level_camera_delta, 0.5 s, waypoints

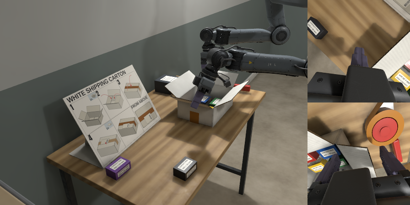R 290 517 1390, 10 99 -11, 69 1 73, 94. L 143 498 969, -43 89 -15, 1 18 98, 0. Camera 659, -2 44 90, 100 5 0

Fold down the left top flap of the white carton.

R500506499 L502520504501500500500
